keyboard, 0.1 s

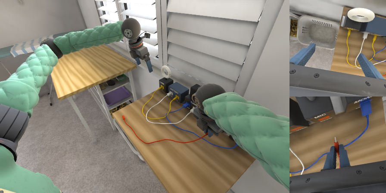R 200 505 349, 17 98 10, 48 0 -88, 10. L -46 374 715, 17 98 12, 55 0 -83, 110. Camera 575, -7 64 77, 99 12 0

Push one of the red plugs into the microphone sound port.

R> d5 f5 w5 q1 x9
